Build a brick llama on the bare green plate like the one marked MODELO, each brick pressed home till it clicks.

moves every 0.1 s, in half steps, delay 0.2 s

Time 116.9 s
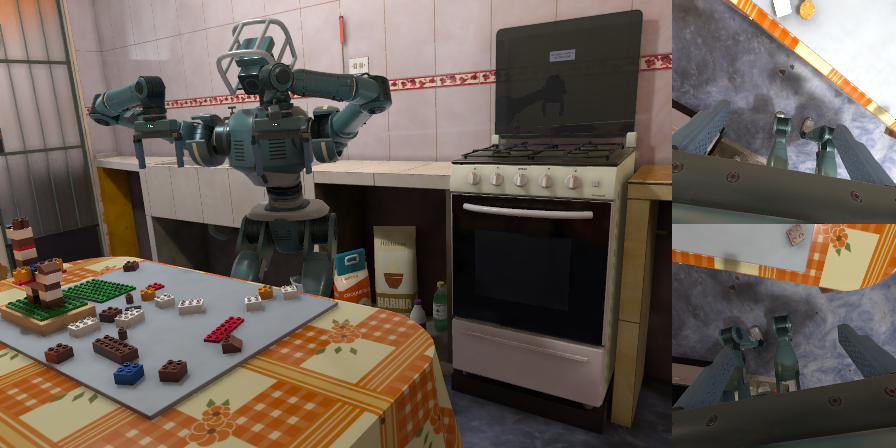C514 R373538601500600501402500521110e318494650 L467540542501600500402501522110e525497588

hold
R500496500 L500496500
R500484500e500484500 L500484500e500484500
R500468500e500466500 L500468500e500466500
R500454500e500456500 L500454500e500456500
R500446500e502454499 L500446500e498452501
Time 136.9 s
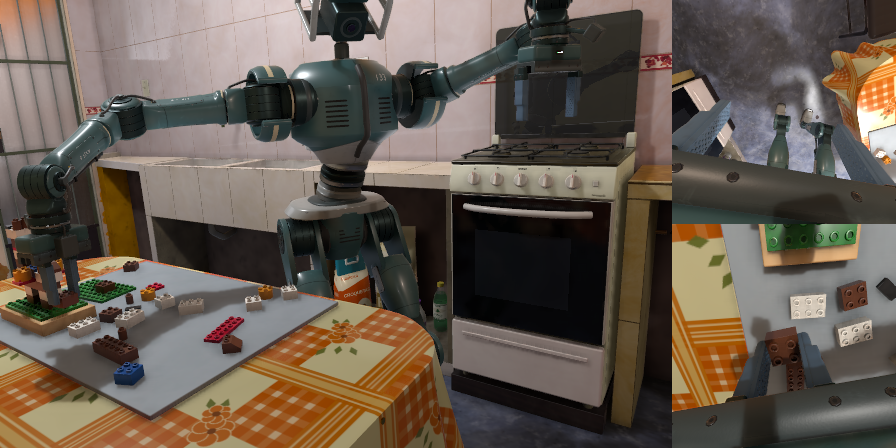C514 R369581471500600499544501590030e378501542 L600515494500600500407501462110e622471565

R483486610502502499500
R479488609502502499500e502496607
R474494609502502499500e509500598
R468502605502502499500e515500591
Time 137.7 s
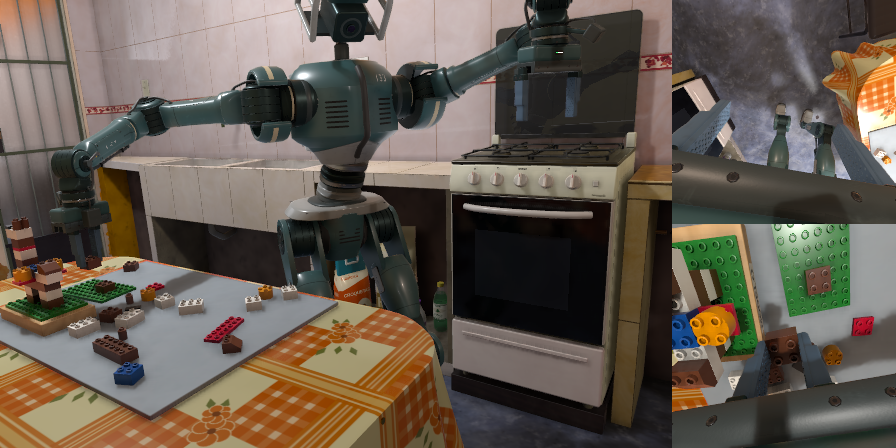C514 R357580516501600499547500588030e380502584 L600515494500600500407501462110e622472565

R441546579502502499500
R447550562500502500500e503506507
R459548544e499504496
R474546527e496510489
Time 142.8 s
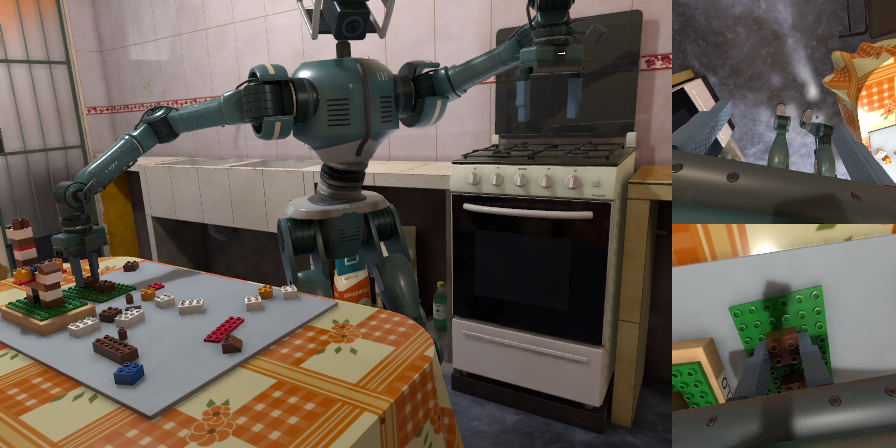C514 R343598536501600500548500587030e382507587 L601516494500600500407500462110e622471565

R501492502
R500490500
R500494500
hold
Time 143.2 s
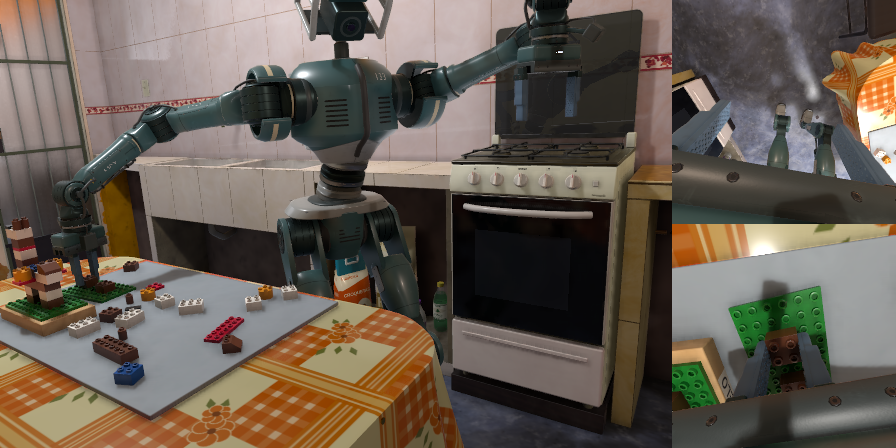C514 R343597536502600500549499587030e382506588 L600515494500600500407501462110e622471565

hold
R500502500
R500506500
R500508500
R500510500
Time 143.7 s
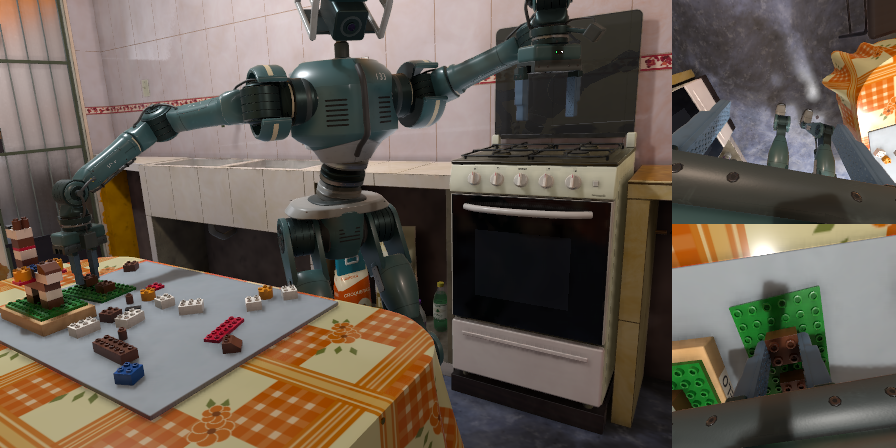C514 R343598536502600500549499587030e382506588 L600515494500600500407501462110e622471565

R500514500
R500516500
R500520500
R500524500
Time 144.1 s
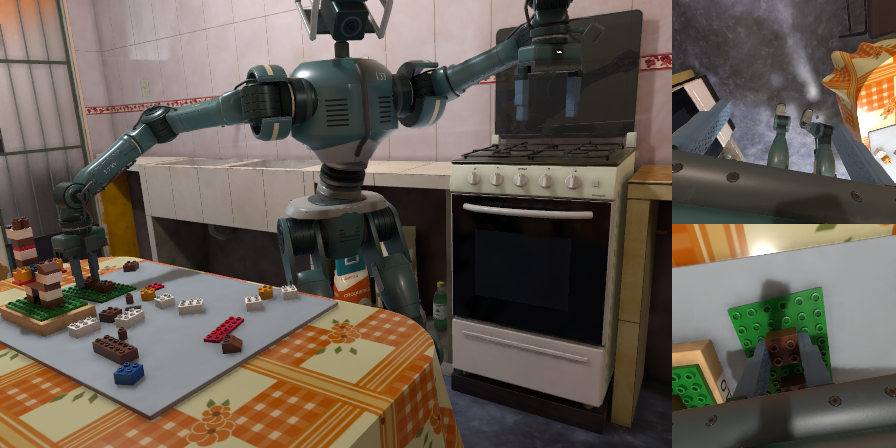C514 R343599536501600500549499587030e382507587 L601515494500600500407501462110e622471565

hold
hold
hold
hold
R500514500e503510503
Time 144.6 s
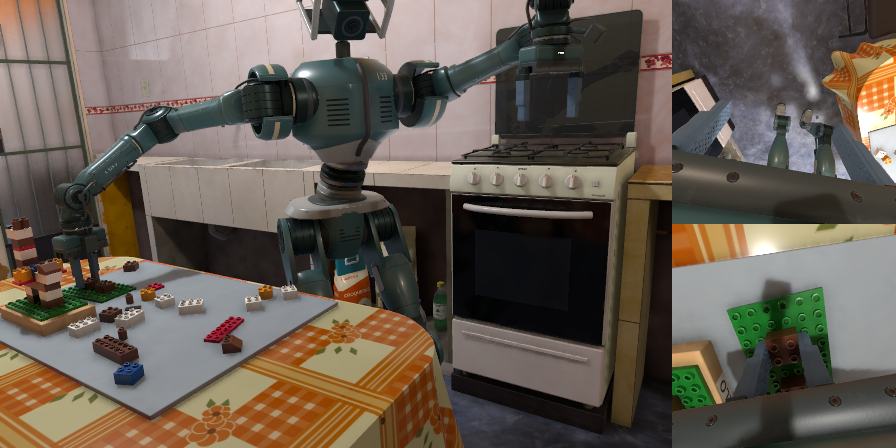C514 R343599536501600500549500587030e382507587 L601515494500600500407500462110e622471565

R500504500502500499510
R500502500502500499508
hold
hold
hold
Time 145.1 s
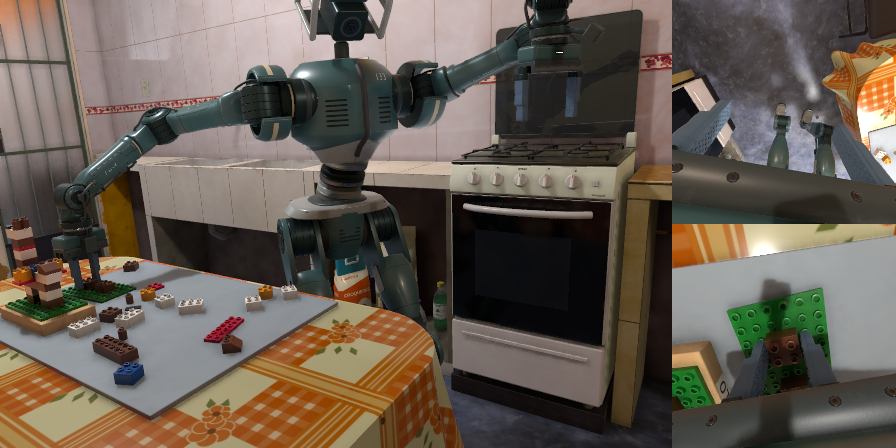C514 R342600536501600500549499587038e382508587 L600515494501600500407501462110e622471565

hold
R512476493500502500500
R528456484498504501511
R557458469498506501500e497448503
R579476456500510500500
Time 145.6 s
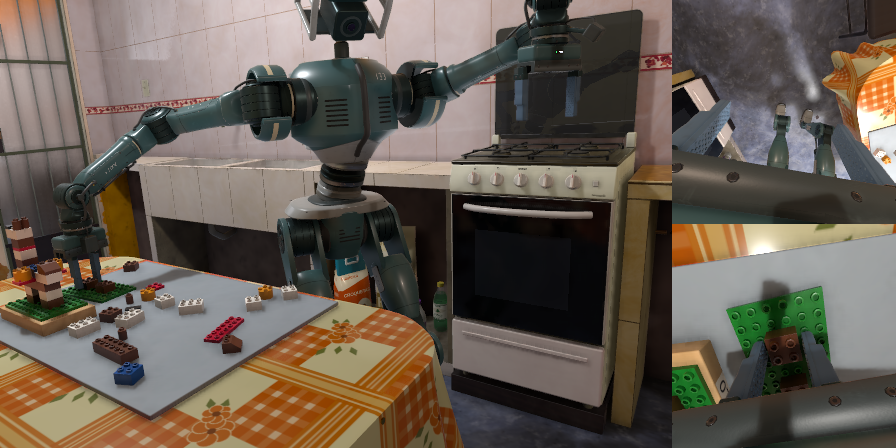C514 R344596535501600500549499587039e382504589 L600515494501600500407501462110e622471565

R593490446500512500500
R595496445500512500500
R595498445500512500500e490494474
R596498445500512500500e489500468
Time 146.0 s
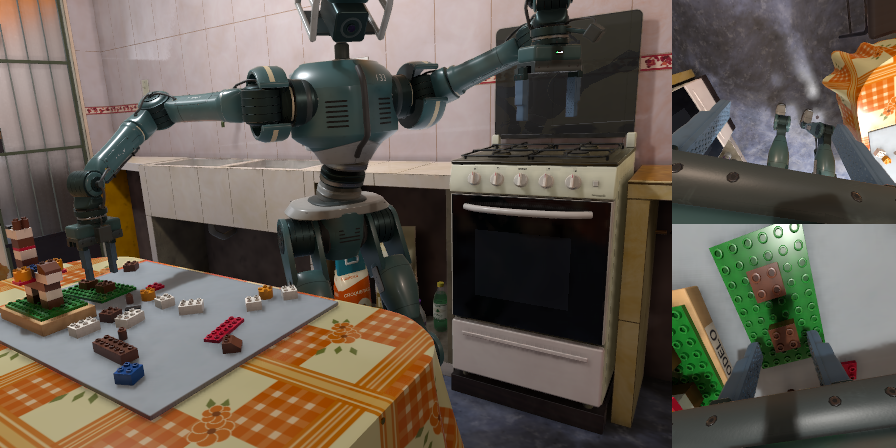C514 R361592526501600500555500583049e381496586 L600515494501600500407501462110e622471565

R596498445500512500500e488506464
R595498445499512498500
R591498447497512499500
R588504450500512500500
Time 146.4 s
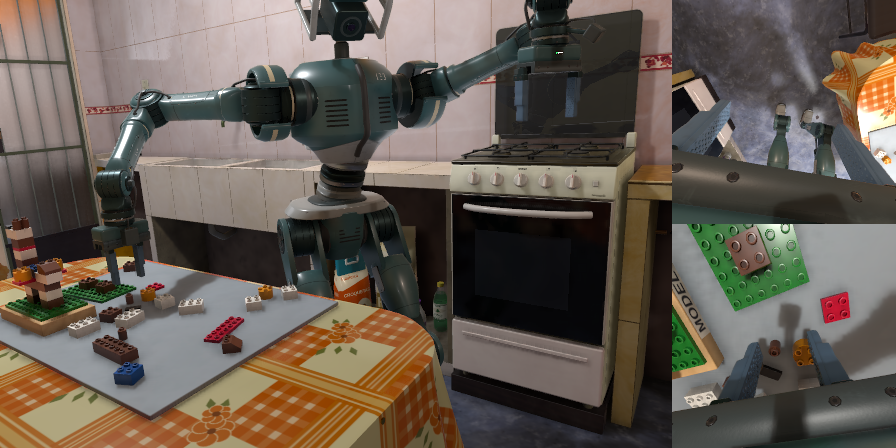C514 R382591515500600500562499578049e378497577 L600515494500600500407501462110e622471565

R569514462500510500500e492516443 Le500500500
R547522473
R523516487
R507506495500502500500
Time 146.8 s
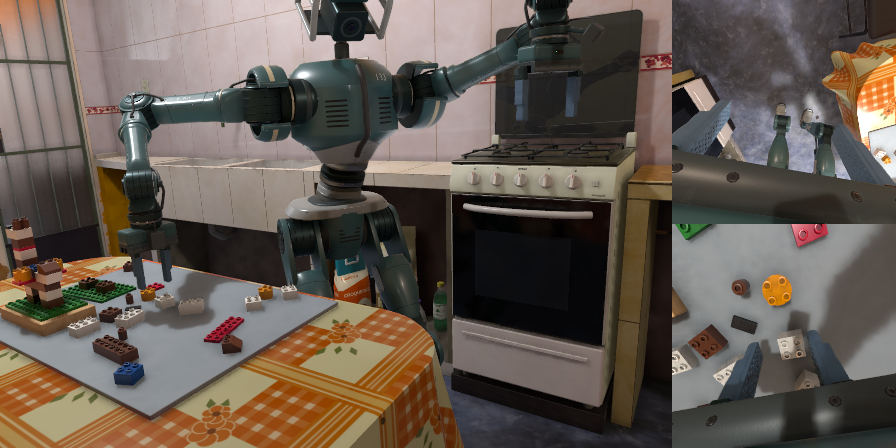C514 R399593505500600500568500573049e376500565 L600515494500600500407501462110e622471565

hold
hold
R500516500499500498500
R503530501
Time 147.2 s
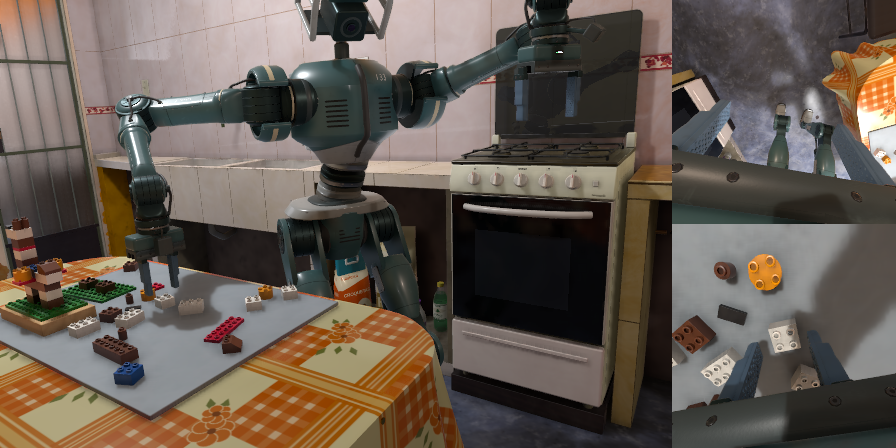C514 R400594504500600500569500573049e376500564 L600515494500600500407501462110e622471565

R503534501
R500526500
R500516500
hold
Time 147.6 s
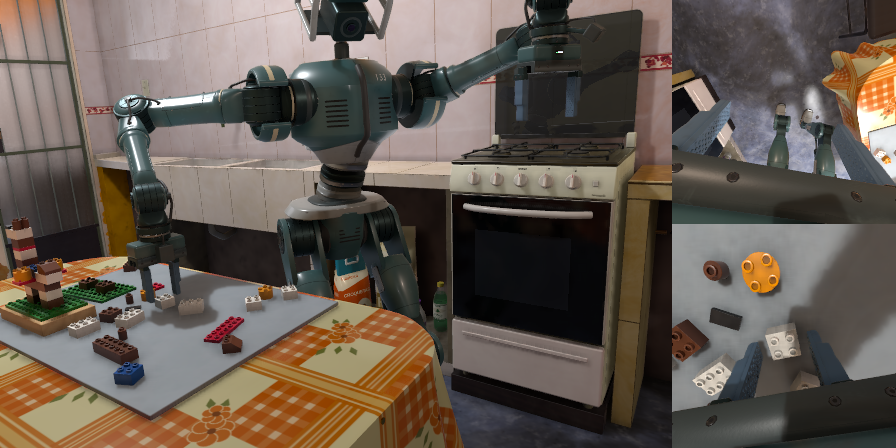C514 R401600504501600500569500573049e376501560 L600515494500600500407501462110e622471565

hold
R500500500500500500460
R500500500500500500460
R500500500500500500460
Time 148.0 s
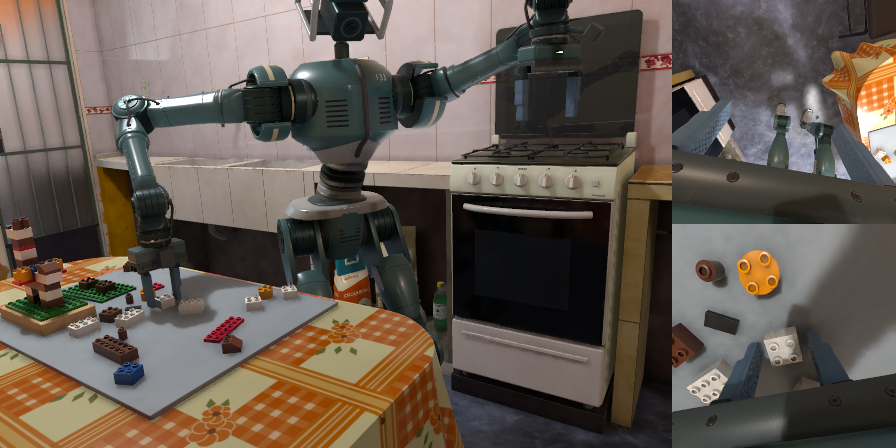C514 R401601504501600500569500573049e376501559 L600515494500600500407501462110e622471565

R500500500500500500464
hold
hold
hold
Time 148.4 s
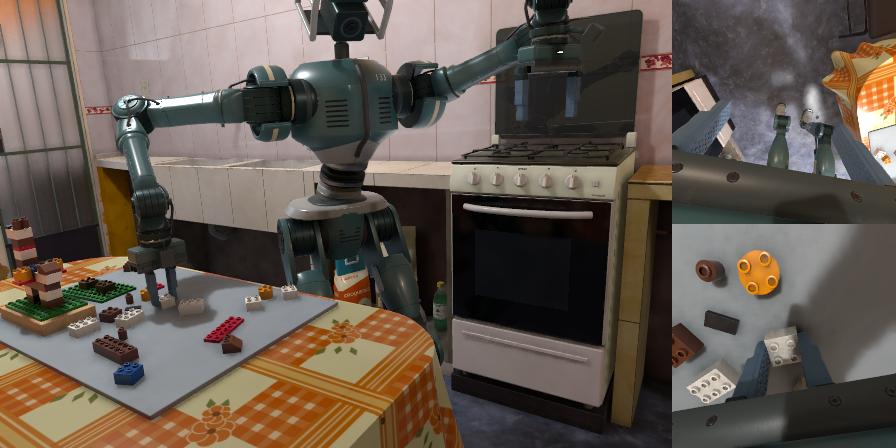C514 R401601504501600500569500573030e376501559 L600515494500600500407501462110e622471565

hold
R496474501e501502523
R488448507500498500500e501494547
R465440520500494500500e504488565
R440446534500490500500e508482574
R424462543500488500500e514482572 Le500500500
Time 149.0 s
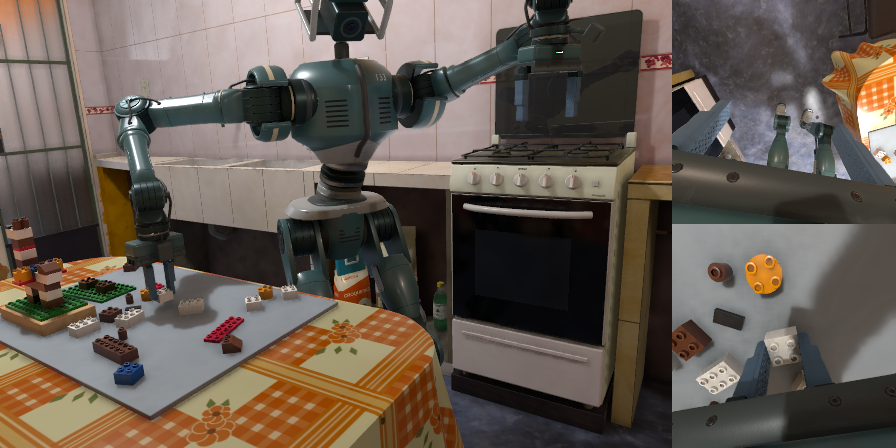C514 R399594505501600500568500573030e377499568 L600515494500600500407501462110e622471565

R414476549500486500500e516482567
R410486551502484499500e515486554
R408490551500484500500e515492544
R412496550500486500500e514492540
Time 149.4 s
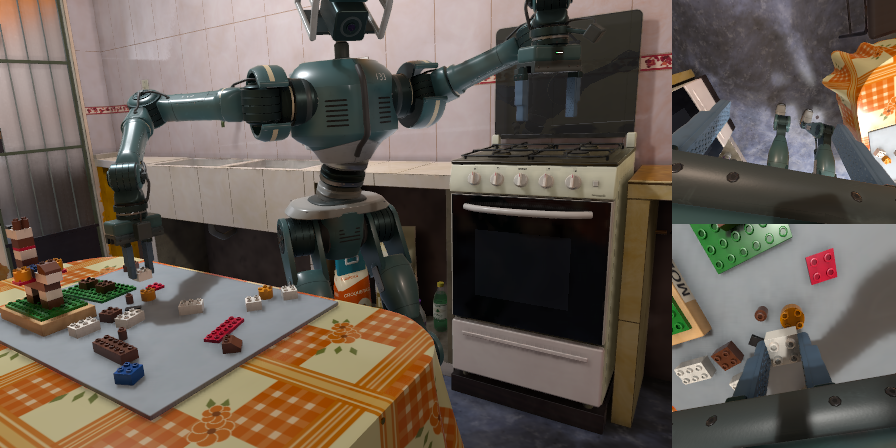C514 R382586514501600499561500579030e380496582 L600515494500600500407501462110e622471565

R414500549500486500500e511498528
R428510541500488500500e505504513
R442520534500490500500e503512507
R463526521500494500500e499518503
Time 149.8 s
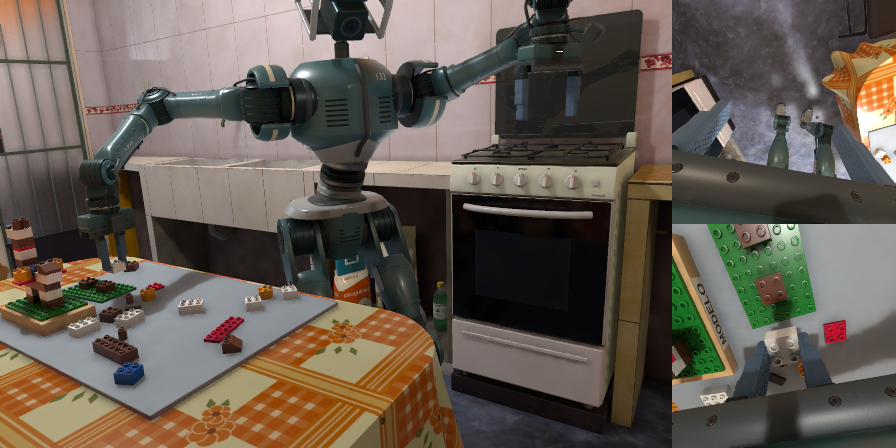C514 R364586525502600499552499585030e382496589 L600515494500600500407501462110e622472565

R482530509
R494520502
hold
R500500500
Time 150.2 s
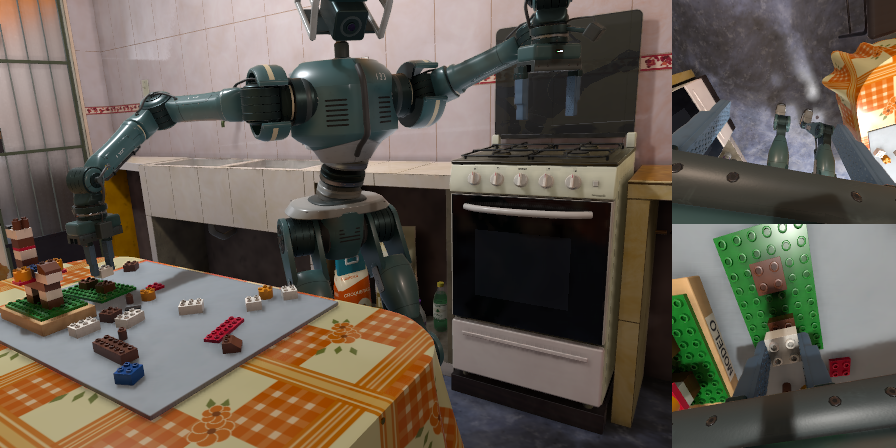C514 R357592528502600499549499587030e382499588 L600515494500600500407501462110e622471565

hold
hold
R500504500501498502500
R500510500
R500512500
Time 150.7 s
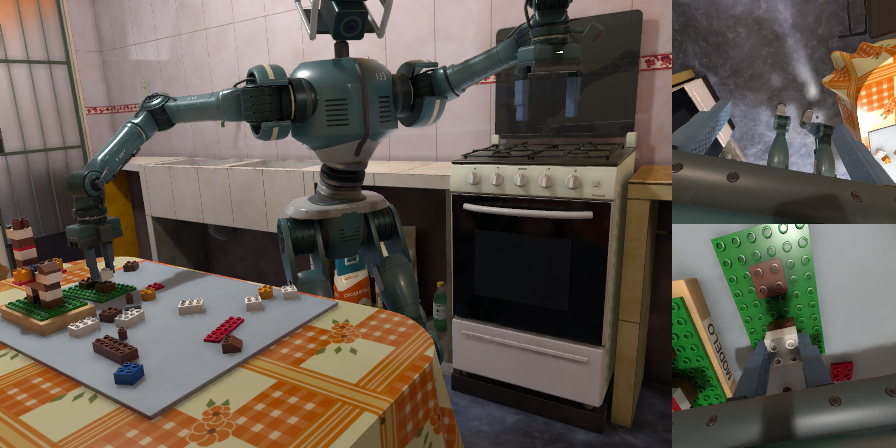C514 R357592528502600499549500587030e382499588 L600515494500600500407501462110e622471565

R500512500
R500512500
R500516500
R500524500
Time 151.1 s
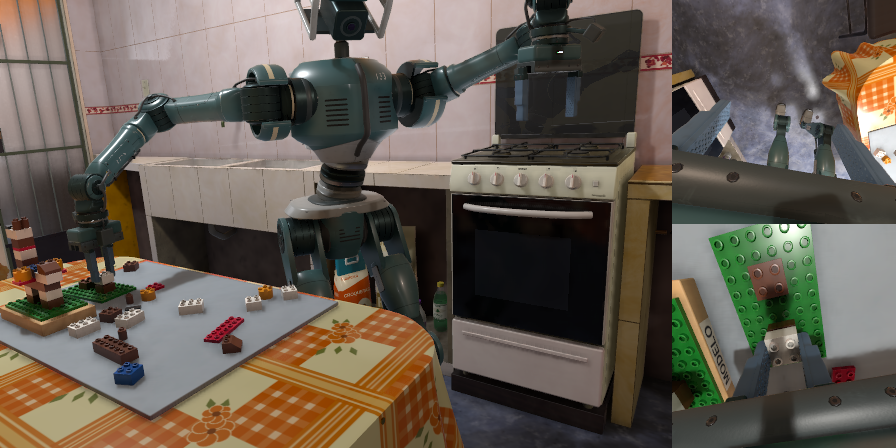C514 R357594528501600500548500588030e381499587 L600515494500600500407501462110e622471565

R502524499
R500526500
hold
hold
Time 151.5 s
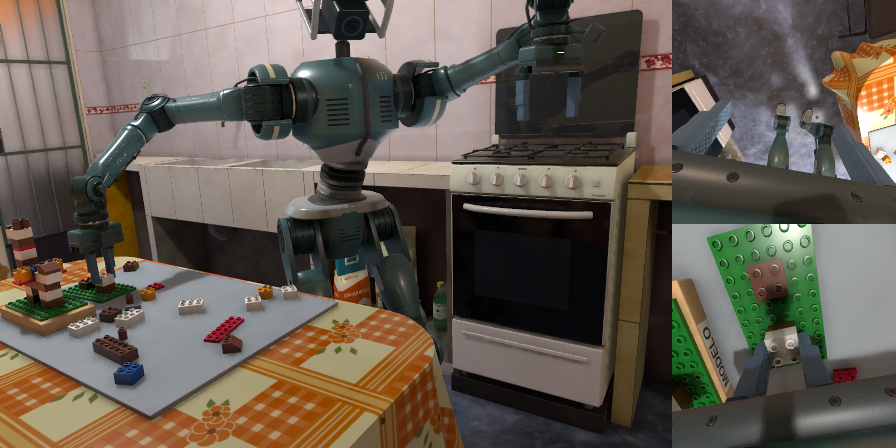C514 R357595528501600500548500587030e381500586 L601515494500600500407500462110e622471565

R500514500
R500504500500500500510
R502502499500500500508
hold
hold
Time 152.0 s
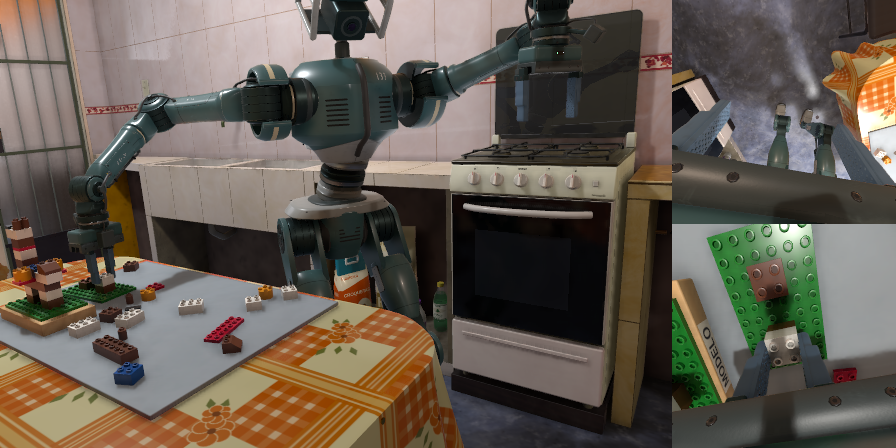C514 R357595528501600500548500588035e381499587 L600515494501600500407501462110e622471565

hold
hold
R498472501e503494514
R503444501500498500511
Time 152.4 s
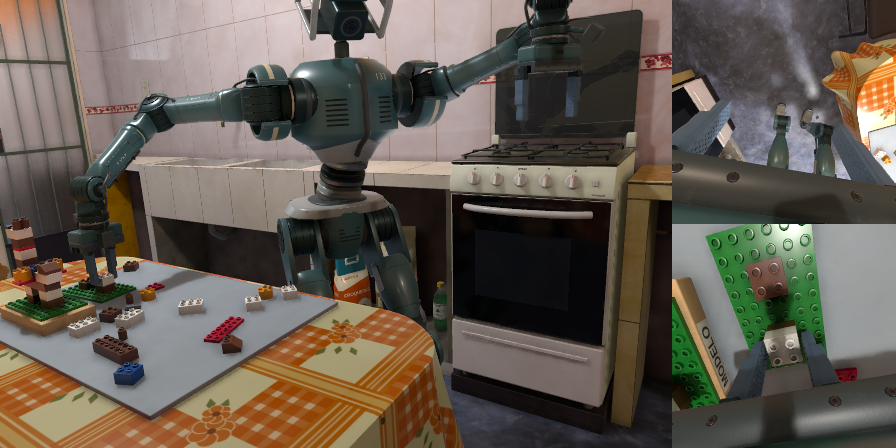C514 R357595528501600500548500588038e381499587 L600515494501600500407501462110e622471565

R521432494500492500500
R543440483500486500500
R569468473500482500500
R588494467500478500500e497494493
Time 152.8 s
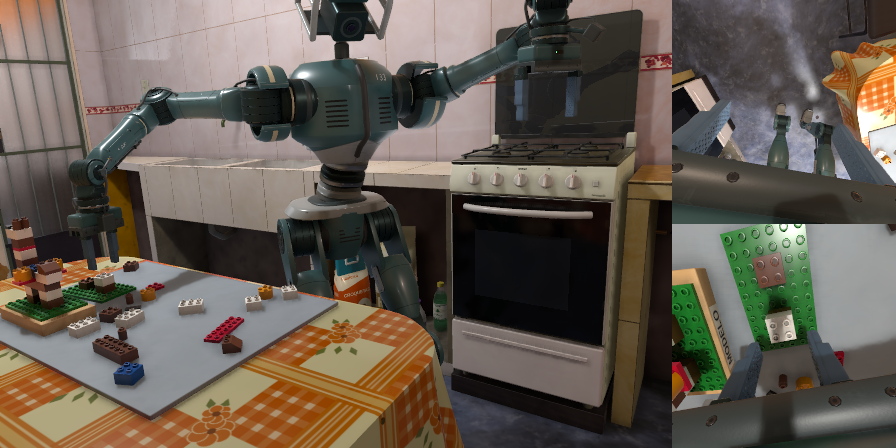C514 R361583527501600499543500590049e383493590 L600515494500600500407501462110e622471565

R599508463500476500500e491506478
R599512463500478500500
R599512461500478500500
R597512464499478498500e485512450
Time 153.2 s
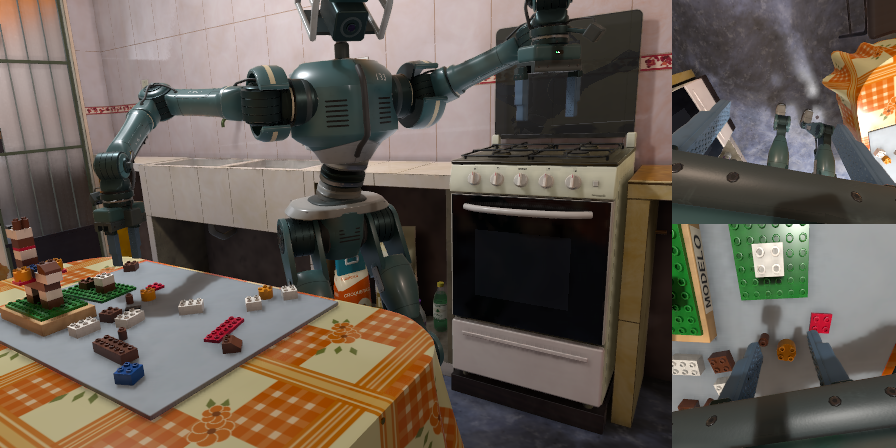C514 R381583520500600500528500596049e381492586 L600515494501600500407501462110e622471565

R599512463499478498500e483514442
R599512463500480500500e483514429
R599512463500480500500e485516418
R599512461500478500500e488520410
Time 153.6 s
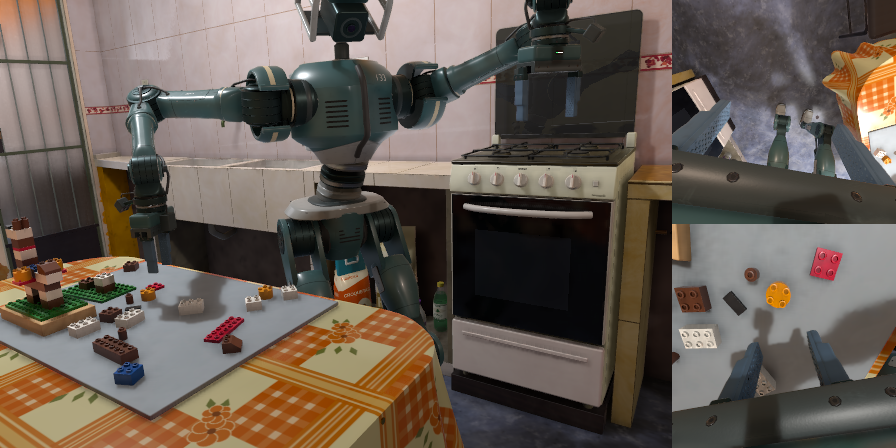C514 R402585512500600500513500599049e378494574 L600515494501600500407501462110e622471565

R599510461499478498500e495520401
R599510463499478498500e502518392
R599510463500478500500e514514383
R599512463500478500500e524514376
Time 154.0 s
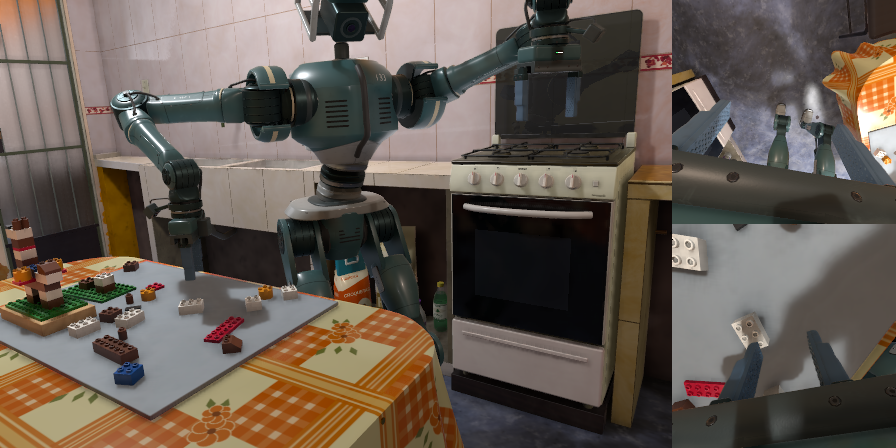C514 R424587504501600500496500600049e377498553 L600515494501600500407501462110e622471565

R597514464499478498500e534514379
R590516467501480497500
R571522474500484500500
R547526483500490500500
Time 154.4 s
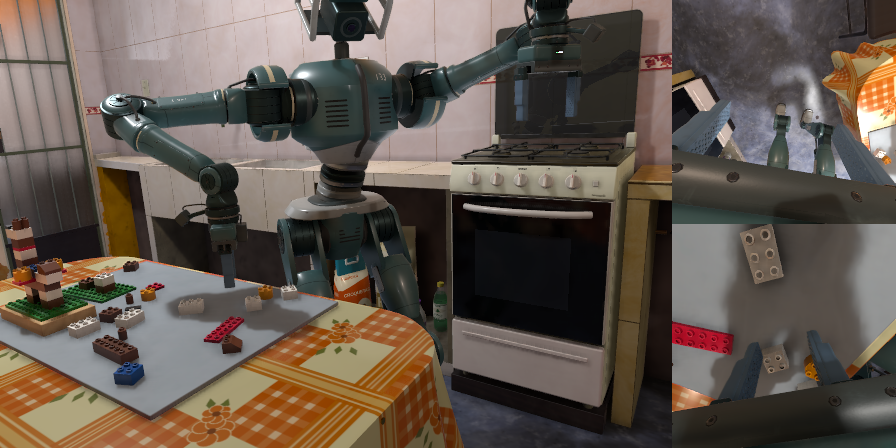C514 R444590497501600501480500598049e384501527 L600515494501600500407501462110e622471565

R523520493
R507508497499498498500
hold
hold
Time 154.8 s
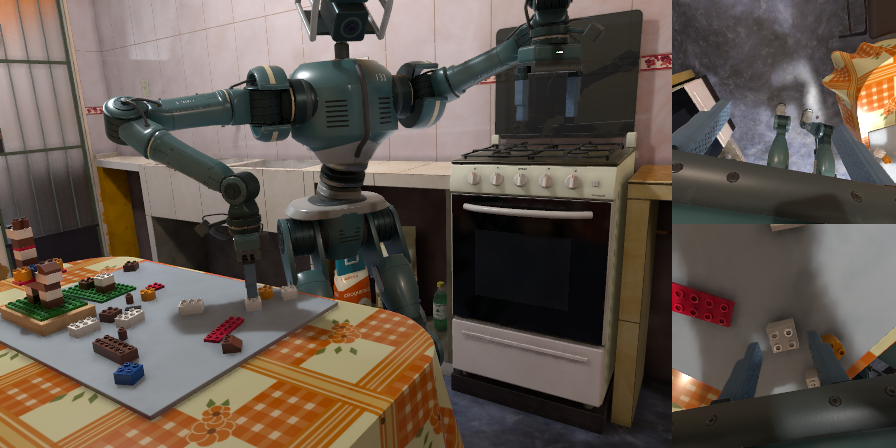C514 R450594495500600501476499597049e389503518 L600515494501600500407501462110e622471565

hold
hold
R500514500
R502528499500498500500
R503532501
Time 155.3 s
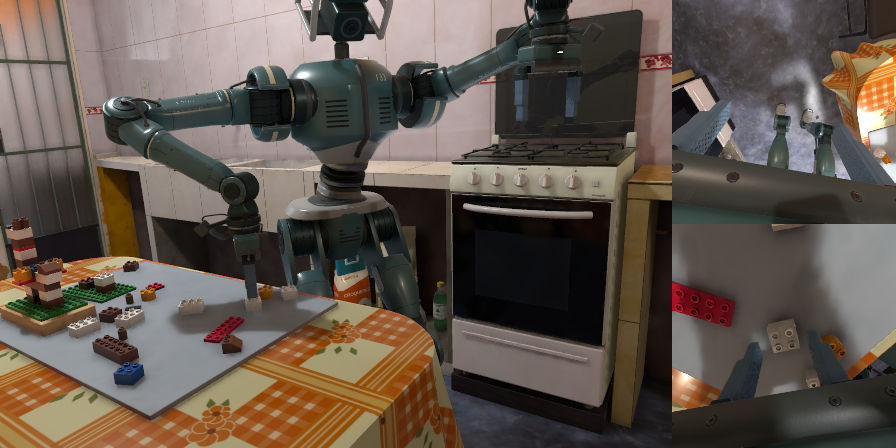C514 R450594495501600500476500597049e389503518 L600515494500600500407501462110e622471565

R501528502
R500516500
hold
R500500500
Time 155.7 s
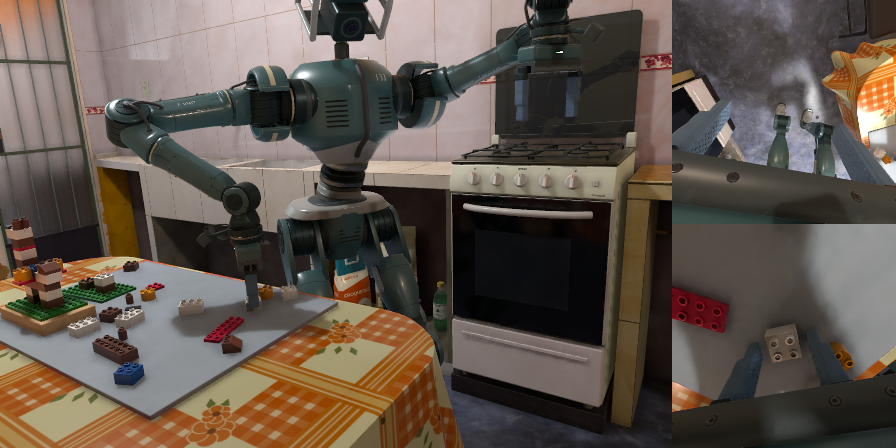C514 R451600495501600500475500597049e391505515 L600515494500600500407501462110e622471565

R500500500500500500460
R500500500500500500460
R500500500500500500460
R500500500500500500462
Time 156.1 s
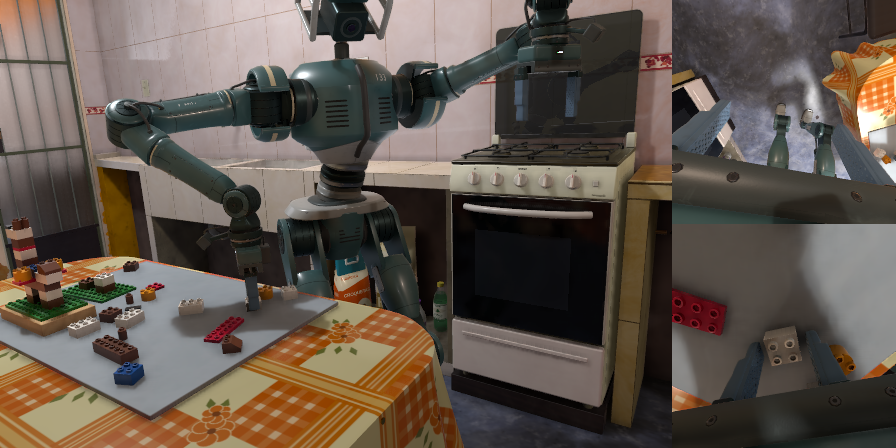C514 R450601495501600500475500597038e391505515 L600515494500600500407501462110e622471565

hold
hold
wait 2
R498472501
R494442500500502500500
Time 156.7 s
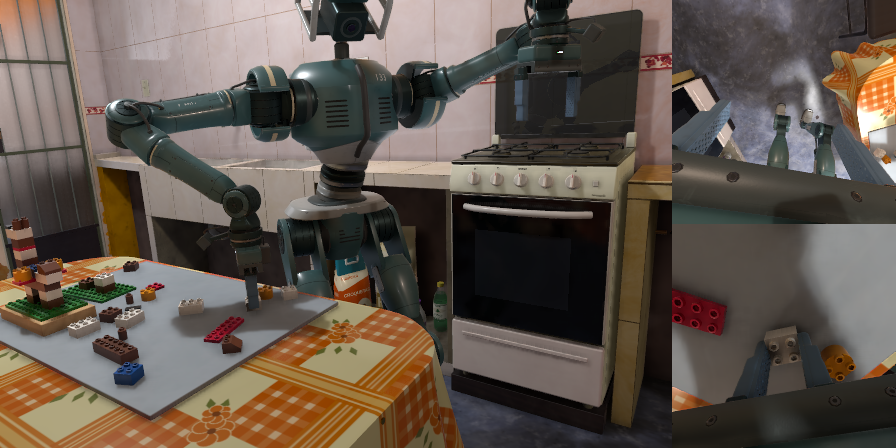C514 R450601495501600501475500597030e391505515 L600515494500600500407501462110e622471565

R476424510500506500500
R455422518500508500500
R429440528500514500500
R411462535501518502500e459494630
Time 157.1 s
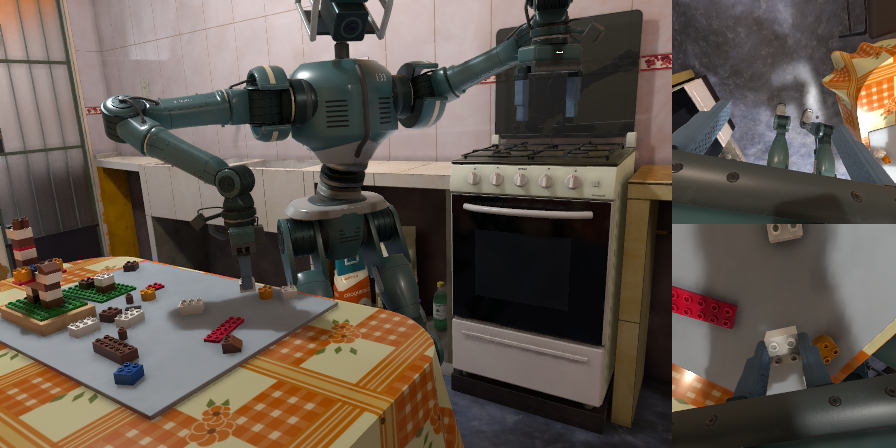C514 R446586496501600500478500598030e383501527 L600515494500600500407501462110e622471565

R403476538501520502500e469500635
R402482541502520499500e483496631
R400486542500520500500e494488627
R400486540501520502500e504490614
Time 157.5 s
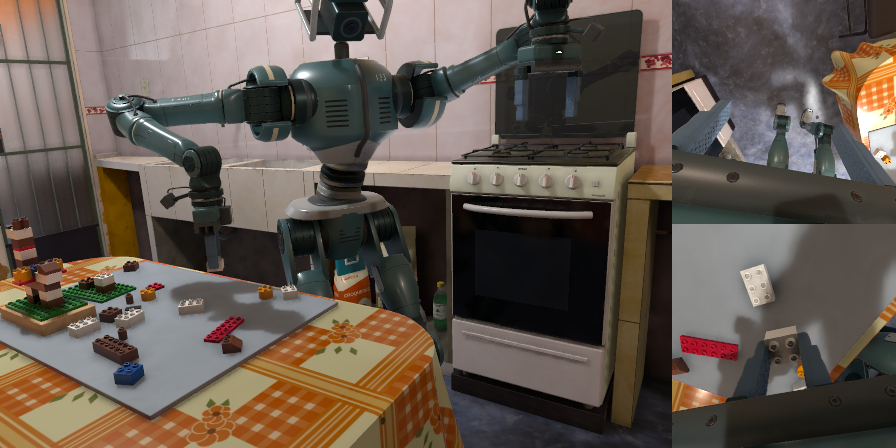C514 R426580504502600500492500600030e376500556 L600515494500600500407501462110e622471565

R401488537501520502500e515488602
R401492539500520500500e519490591
R400496542501520502500e521486580
R400500540501520502500e521488563
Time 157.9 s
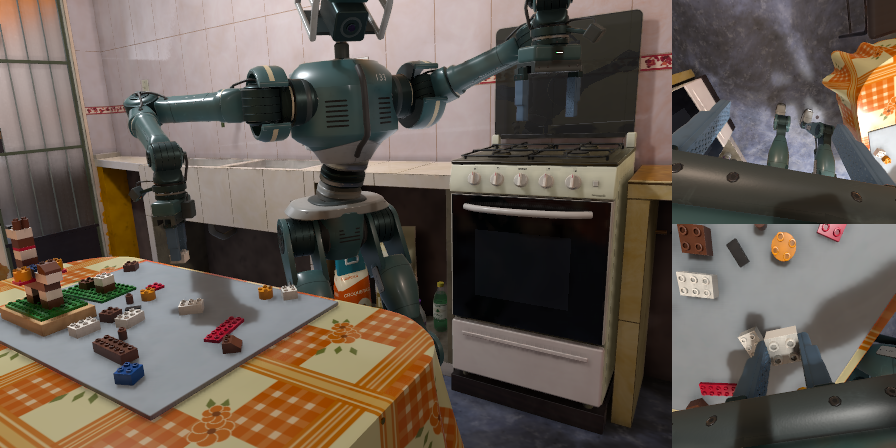C514 R405577512502600500507500600030e379497579 L600515494500600500407501462110e622471565

R400504540500520500500e521494552
R401506539500520500500e516482541
R402510541500520500500e511466522
R402514541500520500500e505458502
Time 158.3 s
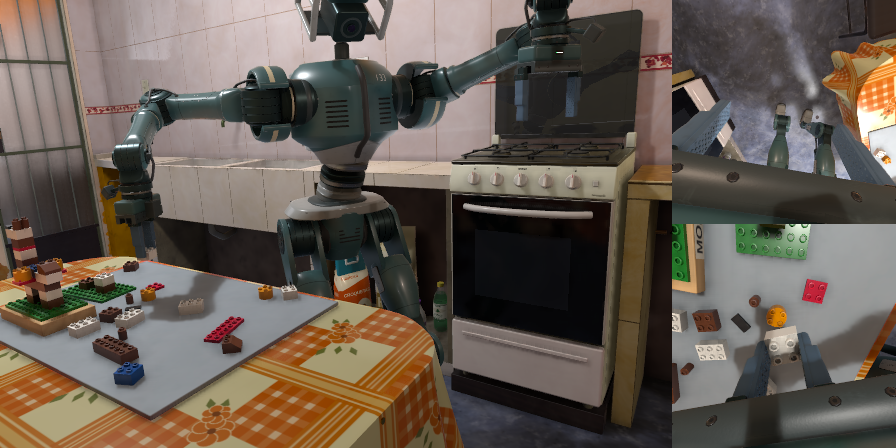C514 R386578519502600499520500598030e382496589 L600515494500600500407501462110e622471565

R403518538500518500500e501464491
R403518536501518502500e497480488
R403520538501520502500e496500491
R407522537500520500500e496518495
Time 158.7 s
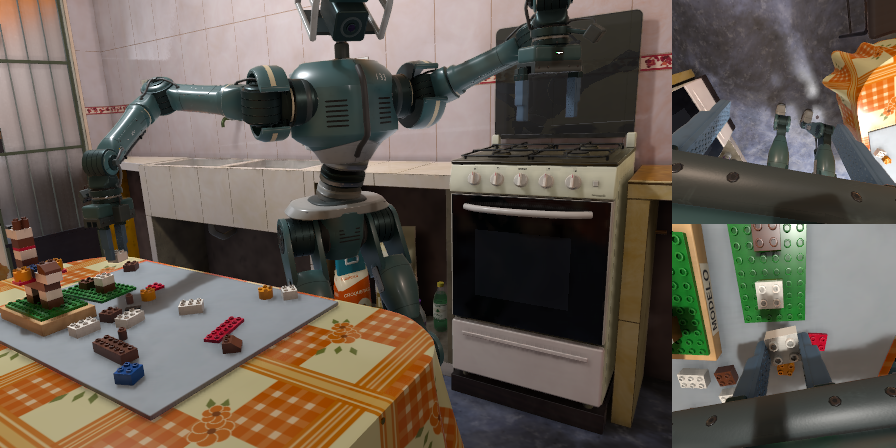C514 R363581529502600500535500594030e383488590 L600515494500600500407501462110e622471565

R422528531500516500500e492532490
R439532524500512500500
R461536515501508502500
R481532507
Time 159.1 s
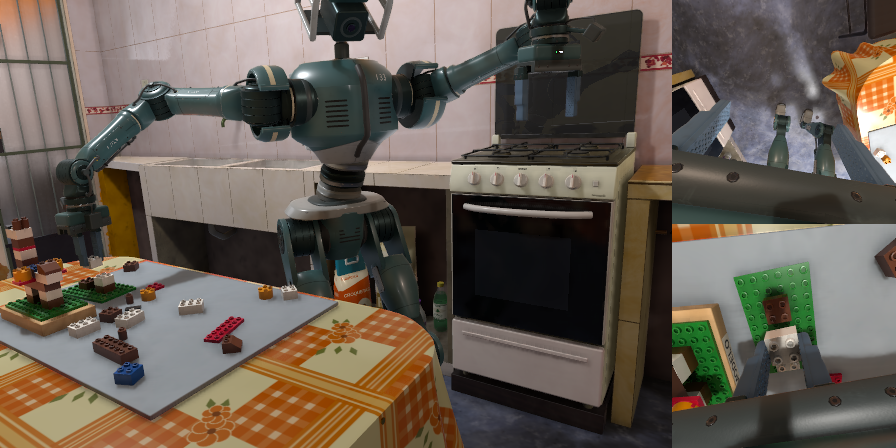C514 R345587535502600499547500588030e382493588 L600515494500600500407501462110e622471565

R494520500
hold
R500500500
hold
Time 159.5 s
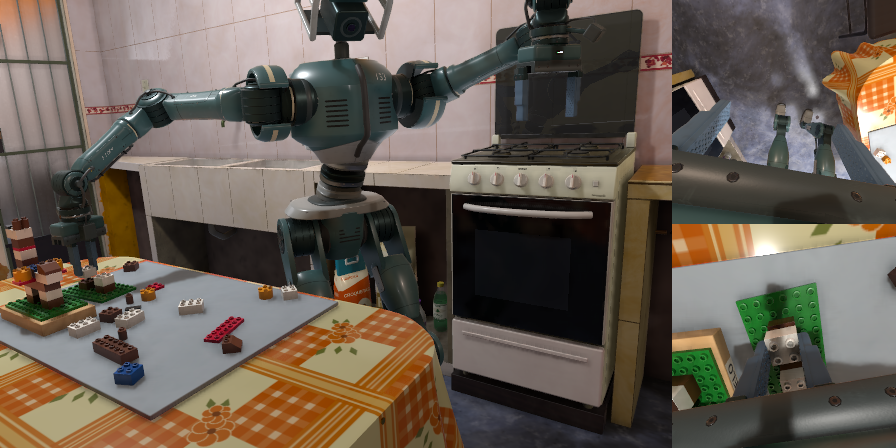C514 R343592536501600500548500588030e381496586 L600515494500600500407501462110e622471565

R500500500500502500500
R500504500
R500510500
R500512500
R500512500
R502512499
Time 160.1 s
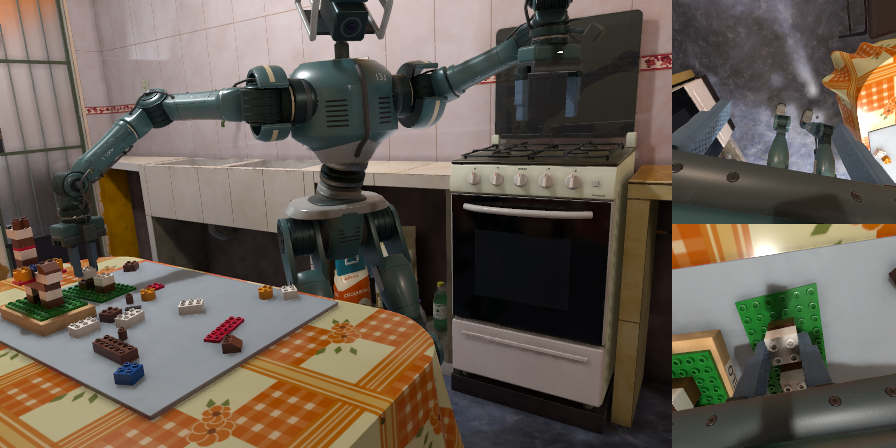C514 R343593536501600500549500587030e381497586 L600515494500600500407501462110e622471565

R502516499
R502522499
R502524499
R502526499501500497500
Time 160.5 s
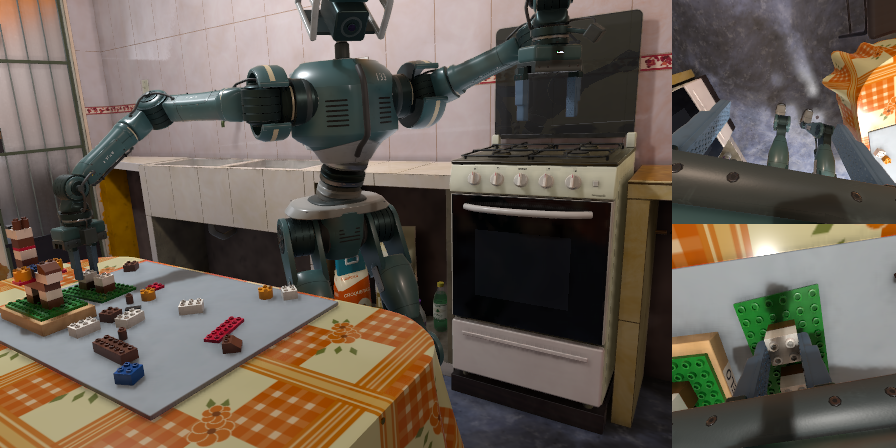C514 R343595536501600499549500587030e381498585 L601515494500600500407500462110e622471565

hold
hold
R502514499
R502504499501500497510
R502502499501500497508
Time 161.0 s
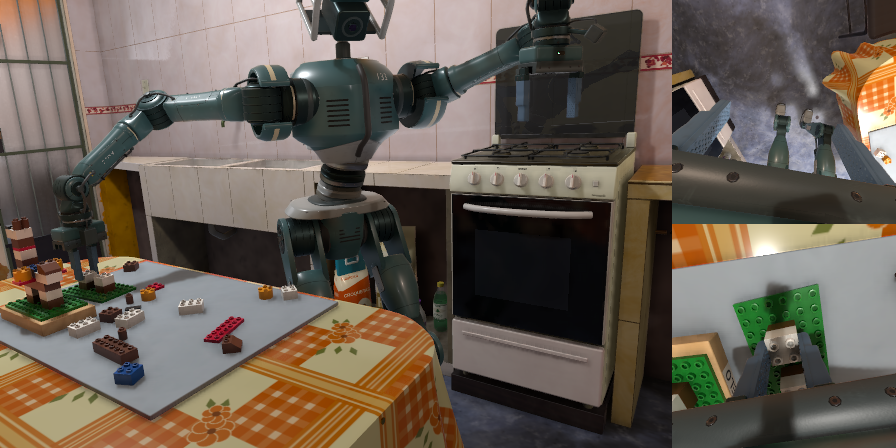C514 R343595536501600499549500587030e380498585 L601515494500600500407500462110e622471565

hold
R501498502500500500500
hold
hold
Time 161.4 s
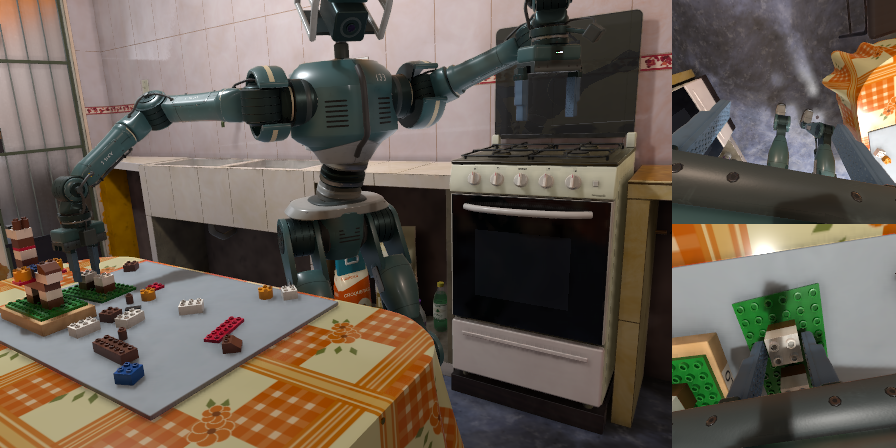C514 R343595536502600500549499587038e380498585 L600515494500600500407501462110e622471565

hold
R501470497e504490511
R506444493500500500511
R525434475
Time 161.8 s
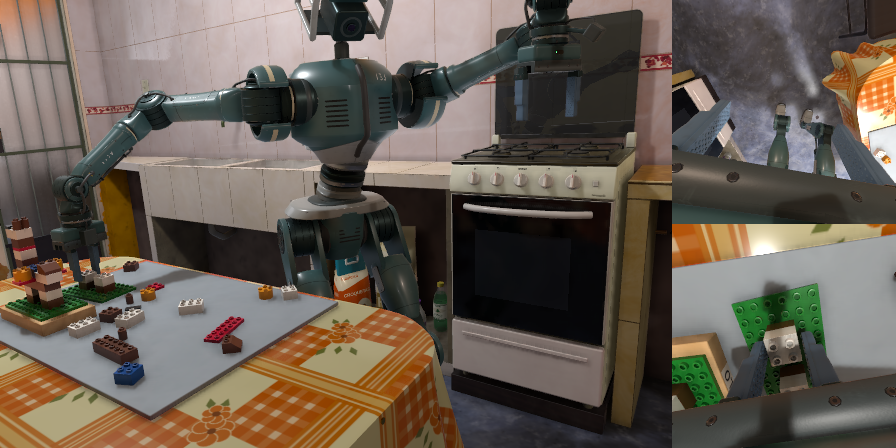C514 R343593536502600500549499587038e381497586 L600515494501600500407501462110e622471565

R546442454500502500500
R565468436500504500500
R573496428500504500500e491492471
R575510423500504500500
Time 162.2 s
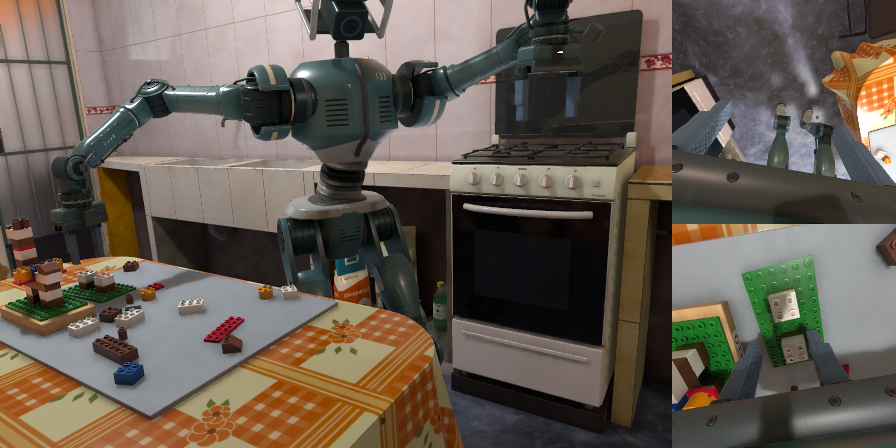C514 R352581527501600500550499587049e381489585 L600515494500600500407501462110e622471565

R574510421500504500500
R573510419500504500500
R570512416498504501500e487512434
R562512413498504501500e489520433
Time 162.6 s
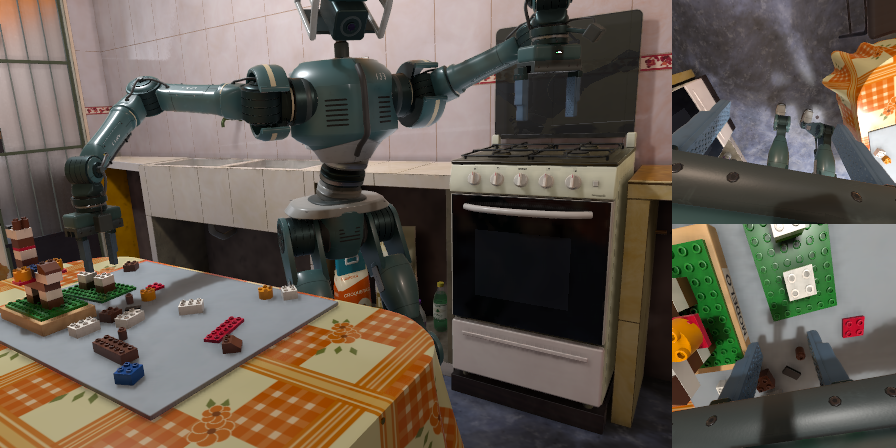C514 R368583511501600500553499585049e378489574 L600515494501600500407501462110e622471565

R560510412499504498500e491524424
R556510407499504498500e496520413
R551512407500504500500e500524414
R546512404500504500500
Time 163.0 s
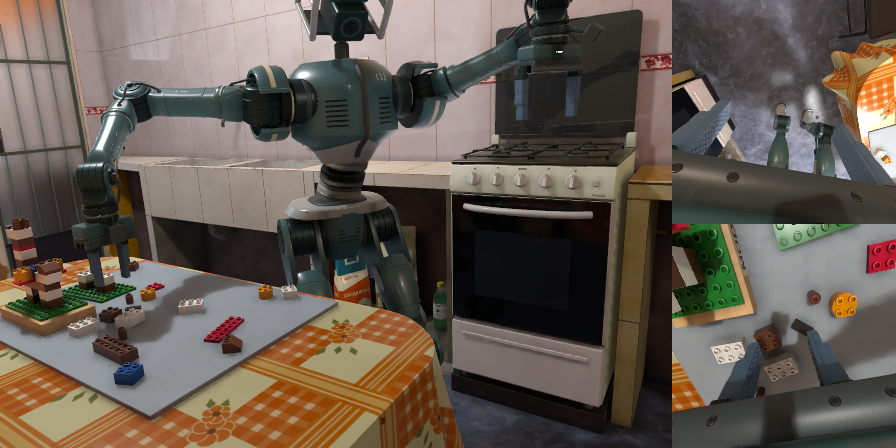C514 R381586492501600500555499583049e376493557 L600515494501600500407501462110e622471565

R541510402498504501500
R539512398498504501500
R536512400500504500500
R534512401500504500500
